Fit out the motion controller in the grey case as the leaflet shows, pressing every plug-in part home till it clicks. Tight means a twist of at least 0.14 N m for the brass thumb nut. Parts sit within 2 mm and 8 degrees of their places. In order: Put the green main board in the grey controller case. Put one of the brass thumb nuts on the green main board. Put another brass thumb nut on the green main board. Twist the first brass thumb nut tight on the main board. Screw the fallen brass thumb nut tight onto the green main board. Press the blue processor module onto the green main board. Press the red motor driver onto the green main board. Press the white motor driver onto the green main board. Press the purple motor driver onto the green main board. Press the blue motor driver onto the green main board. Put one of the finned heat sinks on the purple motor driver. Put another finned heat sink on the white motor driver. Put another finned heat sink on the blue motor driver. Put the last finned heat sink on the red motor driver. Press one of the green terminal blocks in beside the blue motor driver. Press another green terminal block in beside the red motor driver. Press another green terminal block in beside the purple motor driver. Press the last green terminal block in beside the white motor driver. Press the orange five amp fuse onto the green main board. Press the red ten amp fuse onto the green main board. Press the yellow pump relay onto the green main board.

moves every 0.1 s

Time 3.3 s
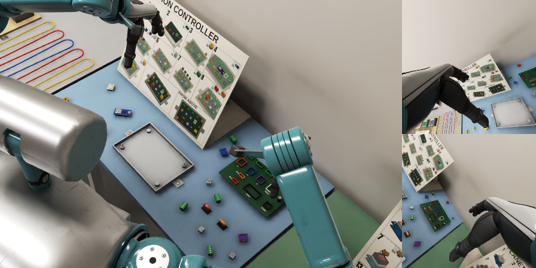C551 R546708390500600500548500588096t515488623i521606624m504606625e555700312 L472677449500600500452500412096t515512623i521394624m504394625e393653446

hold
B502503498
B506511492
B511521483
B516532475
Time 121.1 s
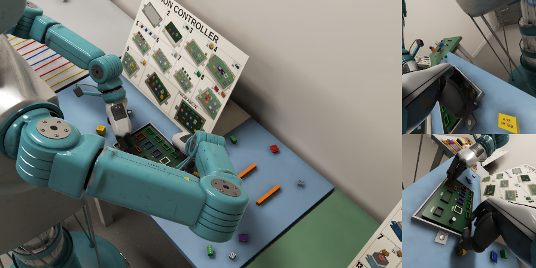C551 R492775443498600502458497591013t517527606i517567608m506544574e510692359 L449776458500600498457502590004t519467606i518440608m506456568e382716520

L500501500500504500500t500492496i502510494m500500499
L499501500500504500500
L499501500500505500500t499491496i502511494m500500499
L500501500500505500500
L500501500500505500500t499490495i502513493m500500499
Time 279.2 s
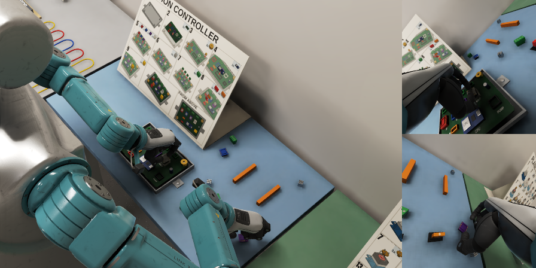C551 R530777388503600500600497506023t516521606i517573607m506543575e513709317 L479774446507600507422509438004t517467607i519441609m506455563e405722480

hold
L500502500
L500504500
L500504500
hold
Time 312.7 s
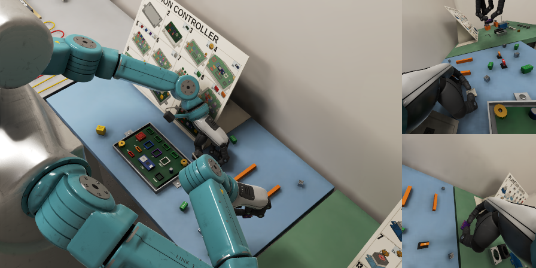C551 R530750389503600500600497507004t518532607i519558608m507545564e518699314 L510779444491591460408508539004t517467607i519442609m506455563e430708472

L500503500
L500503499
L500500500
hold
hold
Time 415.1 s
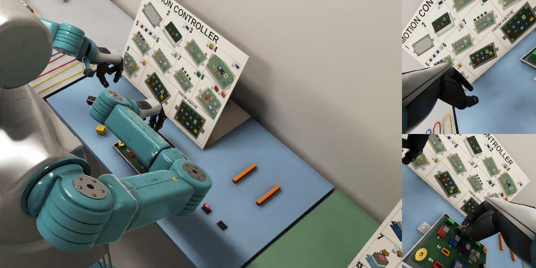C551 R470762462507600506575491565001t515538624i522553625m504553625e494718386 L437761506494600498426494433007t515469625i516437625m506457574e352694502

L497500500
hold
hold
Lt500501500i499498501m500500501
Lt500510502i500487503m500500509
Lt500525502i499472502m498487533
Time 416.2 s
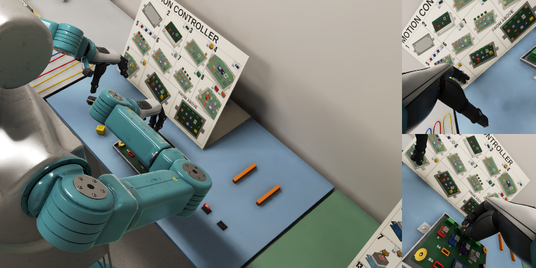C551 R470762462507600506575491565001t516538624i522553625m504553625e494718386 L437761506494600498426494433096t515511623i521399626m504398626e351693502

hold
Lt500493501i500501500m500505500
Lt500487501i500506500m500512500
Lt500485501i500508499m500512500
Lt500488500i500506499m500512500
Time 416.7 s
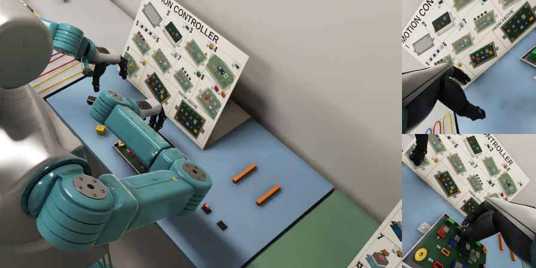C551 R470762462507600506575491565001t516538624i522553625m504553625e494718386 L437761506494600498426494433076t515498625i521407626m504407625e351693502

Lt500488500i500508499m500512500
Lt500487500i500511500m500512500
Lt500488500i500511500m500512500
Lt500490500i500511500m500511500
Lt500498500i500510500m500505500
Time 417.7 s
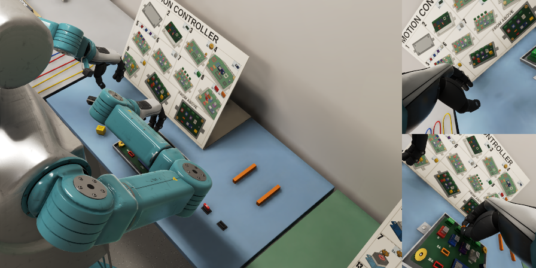C551 R470762462507600506575491565001t516538624i522553625m504553625e494718386 L437761506494600498426494433035t515478624i521428625m505428625e351693502

Lt500501500i500499500
Lt500501500i501500500
Lt500501500i500499500
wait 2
B498500500
B488501500
B475502500
B468502500
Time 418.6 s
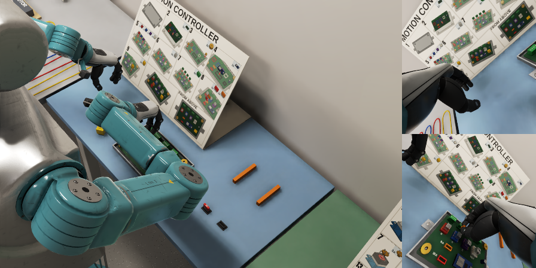C551 R466763460506600506575492565001t516538624i522553625m504553625e490718383 L433762503493600497426493433036t515479624i521428625m505428625e347693499

B473501500
B486501500
hold
hold
hold
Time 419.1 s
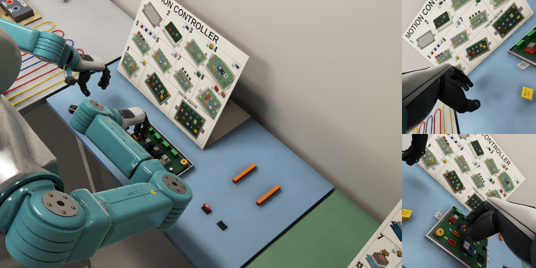C551 R460763455507600506575491565001t516538624i522553625m504553625e484718379 L427761499494600497426494433036t515479624i521428625m505428625e341693494

hold
hold
hold
hold
hold
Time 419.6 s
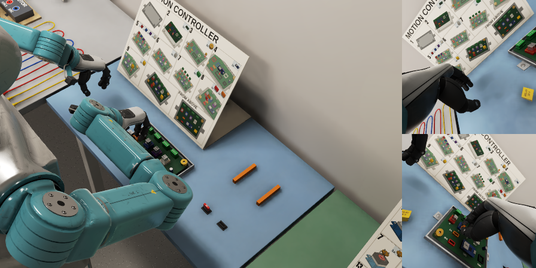C551 R460762455507600506575491565001t516538624i522553625m504553625e484718379 L427761499494600498426494433036t515479624i521428625m505428625e341693495

R500507500
R501514501
R501515500
R500510500
R500506500
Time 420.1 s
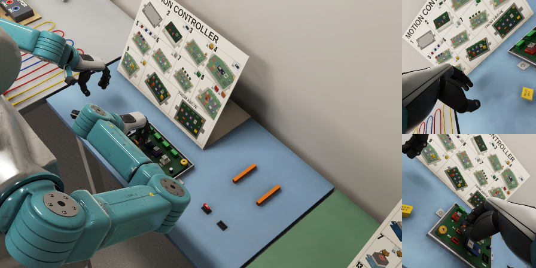C551 R460767455507600506575491565001t516538624i522553625m504553625e483719378 L427761499494600498426494433036t515479624i521428625m505428625e341693494

R500505500
hold
R500502500
hold
R500501500
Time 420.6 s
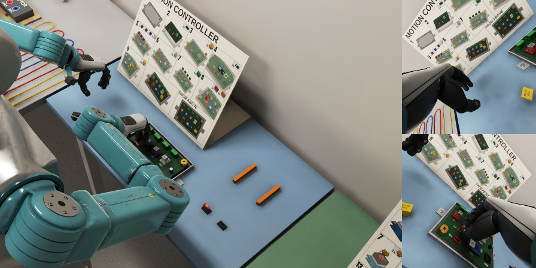C551 R460769455507600506575491565001t516538624i522553625m504553625e483720378 L427761498494600498426494433036t515479624i521428625m505428625e341693494

hold
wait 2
R500501500500501499500
R501503500500502498500
R501503500
R500502500
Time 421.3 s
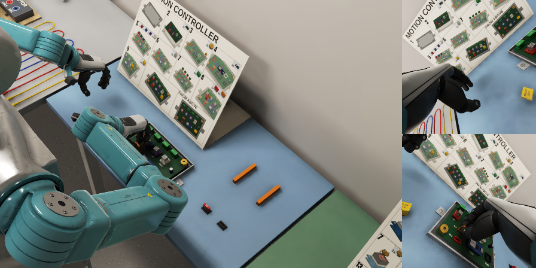C551 R461770455508599506576490564001t516538624i522553625m504553625e482720378 L427761499494600498426494433036t515479624i521428625m505428625e341693494

R500503500
R500504500
hold
hold
hold
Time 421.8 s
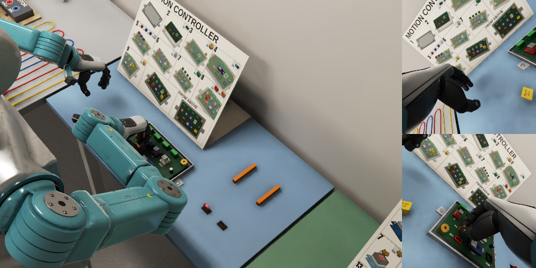C551 R461771455508599506576490564001t516538624i522553625m504553625e482721378 L427761498494600498426494433036t515479624i521428625m505428625e341693494

R500502500t501513496i498490496m500494497
R500503500t501514496
R500503499
R500503499t502514495
hold
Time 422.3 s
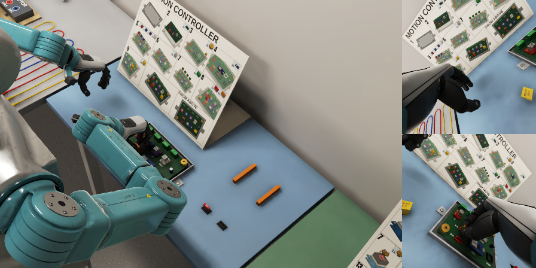C551 R461771455508599506576490564000t516538624i520553625m504553625e482721378 L427761498494600498426494433036t515479624i521428625m505428625e341693494

hold
Rt503523490i499484492m501491495
Rt504534483i499477488m501487493
Rt505534482i500476487
Rt505534482m503487493
hold
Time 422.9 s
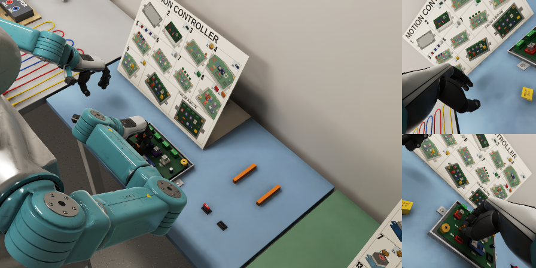C551 R461771455508599506576490564000t516539624i520553625m501552624e482721378 L427761498494600498426494433036t515479624i521428625m505428625e341693494

hold
R500504499
R500505499
R500507499500500500500
R500509499
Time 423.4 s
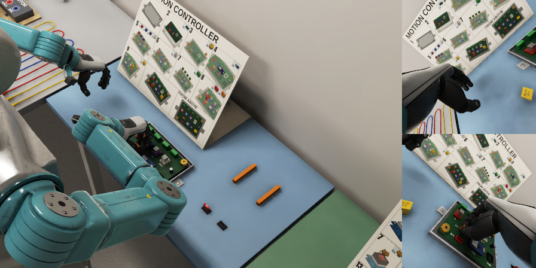C551 R461772455509599506576489564000t516539624i521553625m501552624e481721377 L427761498494600498426494433036t515479624i521428625m505428625e341693494

R500511499
R500512498
Rt504534481m504489494
hold
R500506500
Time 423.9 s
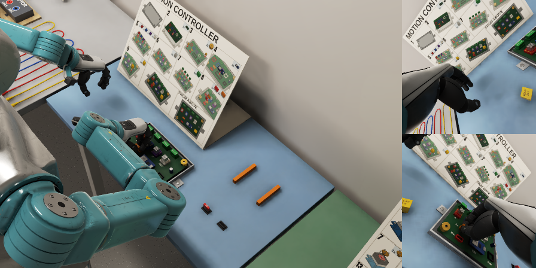C551 R461772455509599507576488564000t518540623i521553625m506552625e481721377 L427761498494600498426494433036t515479624i521428625m505428625e341693494

R500502502
hold
hold
hold
hold
R499502502t501526487i499482491m498489494
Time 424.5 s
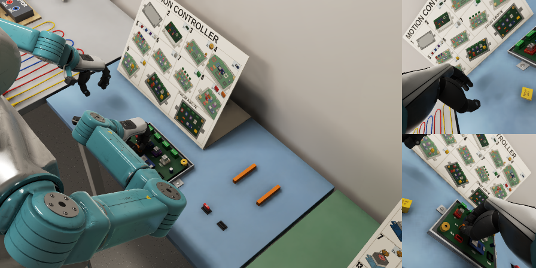C551 R461772455509599506576489564000t518539623i521553625m507553625e481721377 L427761498494600498426494433036t515479624i521428625m505428625e341693494

R499500502t500509497i500494498m499497499e502497502
R500495501t500499500i501500500m500501500
R501488500t501499500i501501500m501502500
R506481496t501499499i500502499m501502499
R512480488i500502500
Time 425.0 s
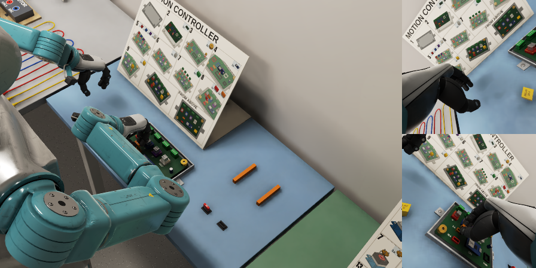C551 R461768454509599506576489564004t518536624i521555625m507555625e484720377 L427761499494600498426494433036t515479624i521428625m505428625e341693495

R524487477m501501500
R535495468i500501500e532495467
R542499460e537492456
R546500456499500501500e536490449
R548501454t497498502i500502501m498501500e532487444
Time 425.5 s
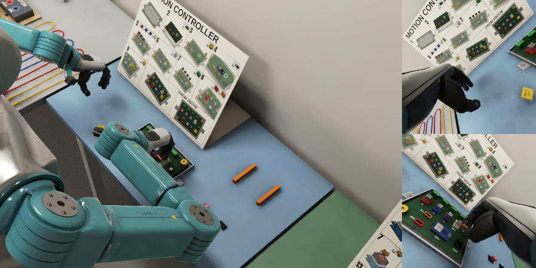C551 R477764439508599506576490564005t518536623i521556625m508556625e500716358 L427761499494600498426494433036t515479624i521428625m505428625e341693494

R548501454t497499501i500501500m496501499e528483442
R547501455t498505499i500497499m496499499e522480442
R545503457500501501500t499501500i500501500m498501500e516480444
R537509464e509484454
R528515473e503489467
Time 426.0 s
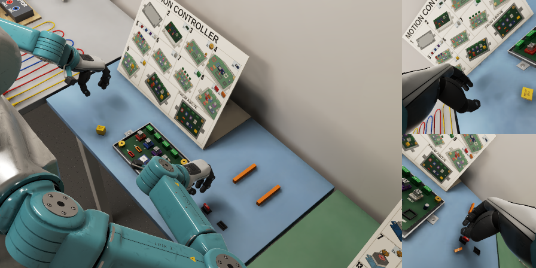C551 R503766414507600506577491564006t515536624i521557625m504557625e510707330 L427761498494600498426494433036t515479624i521428625m505428625e341693494

R516515484m500501500
R507512493
R503508498
hold
R500501500
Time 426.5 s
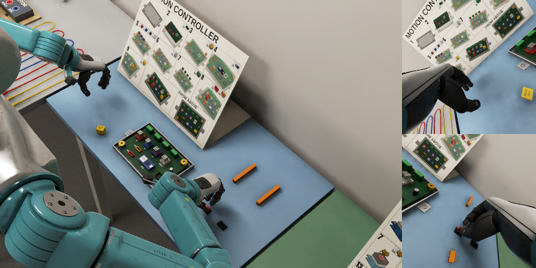C551 R507771410507600506577491564008t515536624i521558625m504558625e510706325 L427761499494600498426494433036t515479624i521428625m505428625e341693494

hold
R500501500
hold
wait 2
R500502500t500496500i500503500m500503500
R500505500
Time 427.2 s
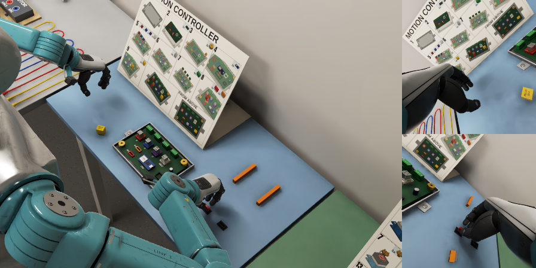C551 R507772410507600506577491564009t515535624i521559625m504559625e509707325 L427761498494600498426494433036t515479624i521428625m505428625e341693494

R499507500500501500500t500497500i500503500
R499507501
R500506501
R500505500
hold
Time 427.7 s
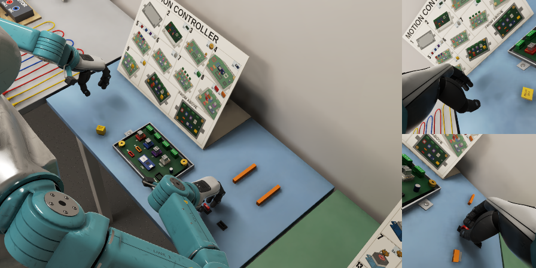C551 R507775410507600506577491563014t515532624i521562625m504561625e509708325 L427761499494600498426494433036t515479624i521428625m505428625e341693494

hold
hold
Rt500505500i500495500m500495500
hold
Rt500505500i500495500m500495500
Rt500505500i500495500m500495500
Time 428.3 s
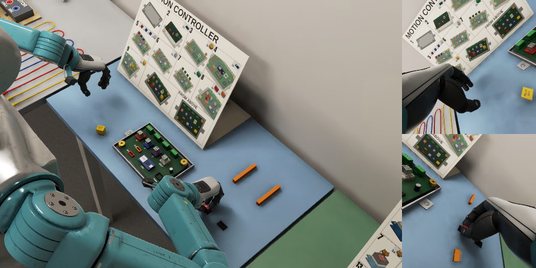C551 R507775410507600506577491563005t515537624i521557625m504556625e508708325 L427761498494600498426494433036t515479624i521428625m505428625e341693494

Rt500504500i500495500m500495500
Rt500501500i500498500m500499500
Rt501506498i500497499m500499499
R500501500t501511496i499494497m500498498
Rt501514494i499492496m500496497
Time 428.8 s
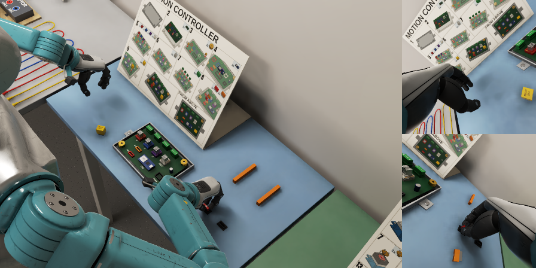C551 R507775410507600506577491563002t515538624i521555626m504555626e508708325 L427761499494600498426494433036t515479624i521428625m505428625e341693494

Rt501512495
Rt501513496i500491497m501494498
hold
hold
hold
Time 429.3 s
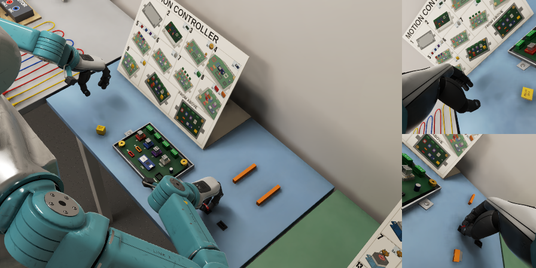C551 R507775410507600506577491563001t515539624i522554626m505555626e508708325 L427761498494600498426494433036t515479624i521428625m505428625e341693494

hold
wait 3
R500496500
R499490501
R495483505
R487478511
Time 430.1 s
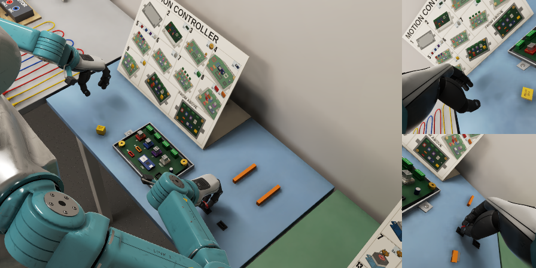C551 R506771411507600506577491563001t515539624i522554626m505555626e509708326 L427761498494600498426494433036t515479624i521428625m505428625e341693494

R474481521e500505527
R461490530e494514542
R453497537499499500500e486521552
R449499541e479522556
R447500542500499500500e473520557
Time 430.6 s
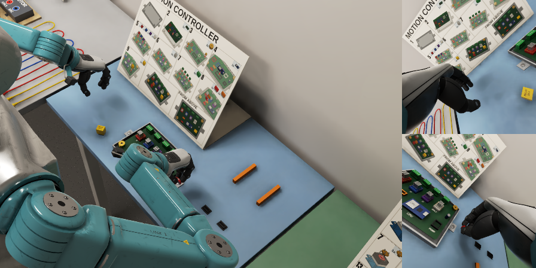C551 R486766427507600505577492564001t515539624i522554626m505555626e504715347 L427761499494600498426494433036t515479624i521428625m505428625e341693495

R446500542500499500500e468516555
R447500540500499500500e464512552
R450500539e463508547
R458501533500499500500t502513495e466505538
R469502524e474503526
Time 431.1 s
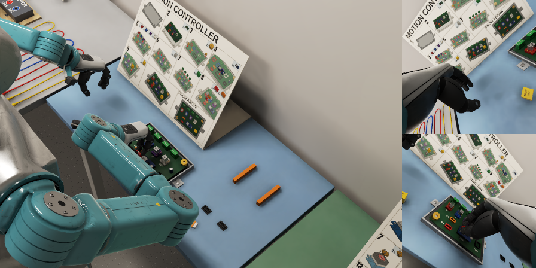C551 R460766447507600505576492565001t515539624i522554626m505555626e486721373 L427761499494600498426494433036t515479624i521428625m505428625e341693494

R482503514501499500500e484501514
R492504506
R498504501
R500505500
R501504500
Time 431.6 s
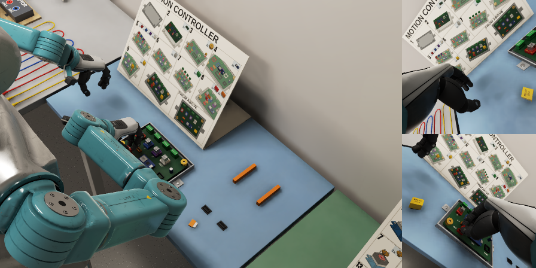C551 R455768451507600506575491565001t516539624i522554626m505554626e481721377 L427761498494600498426494433036t515479624i521428625m505428625e341693494

R501503500
hold
hold
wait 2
R501502500499500500500
R501503500
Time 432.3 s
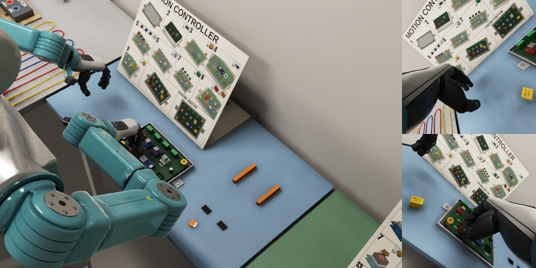C551 R456769451507600505575492565001t516539624i522554626m505554626e481722376 L427761498494600498426494433036t515479624i521428625m505428625e341693494

R501503500499500500500
hold
R500502500
R500504500
hold
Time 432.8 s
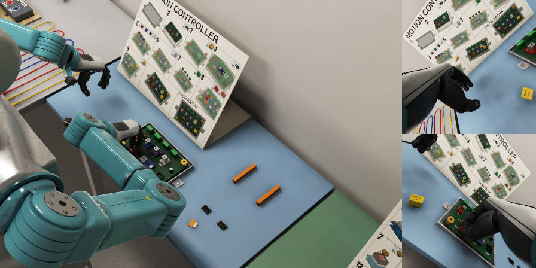C551 R456771451507600504575492565000t516539624i522554626m505554626e481722376 L427761498494600498426494433036t515479624i521428625m505428625e341693494

hold
hold
R500503499t502515495i498490496m500494497
R500504499
hold
